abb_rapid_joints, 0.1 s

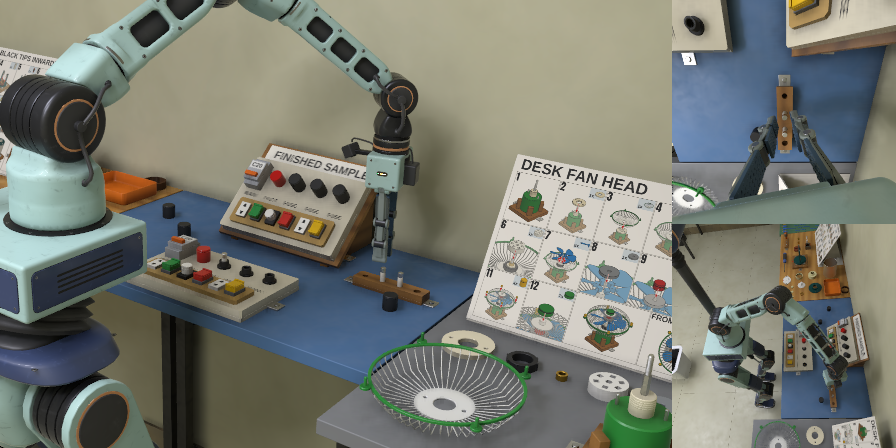R joints 5 55 -31 82 32 52 29, 554 -241 83, -1 1 -100, 97 26 -1, 24. Torso joints 400. Base. Camera -805 -987 704, 79 50 -35, 54 -84 5
MoveAbsJ [5.3,55.0,-30.9,82.4,32.3,52.1,29.4], vmax, fine, tool0;
g_MoveTo 23.6;
Set_torso [400.1];
Set_base [0.0,0.0,0.0];

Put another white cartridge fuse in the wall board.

MoveAbsJ [5.3,54.9,-30.8,82.7,32.5,51.4,29.2], vmax, fine, tool0;
